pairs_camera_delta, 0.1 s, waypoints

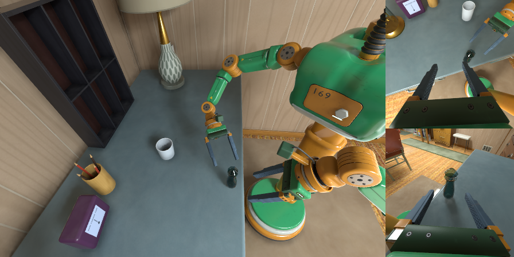R 132 126 707, 28 93 -24, -96 26 -13, 80. L 171 157 480, -48 40 78, 40 -69 61, 63. Camera 1490, -10 -68 -73

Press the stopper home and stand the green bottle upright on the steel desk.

done
